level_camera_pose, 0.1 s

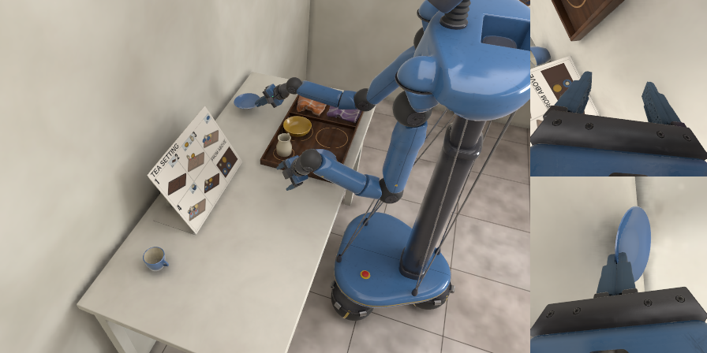R -53 1242 1708, -73 62 29, -57 -79 24, 4. L 57 1206 1171, -36 82 44, 40 56 -73, 78. Base. Camera 1306, -1 72 70, 100 2 0
R487811677427562529443421524004 L514801543464582544540556427078 B500500500

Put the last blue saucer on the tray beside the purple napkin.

R493808675427561529443421523000 L503800537463586535545550425089
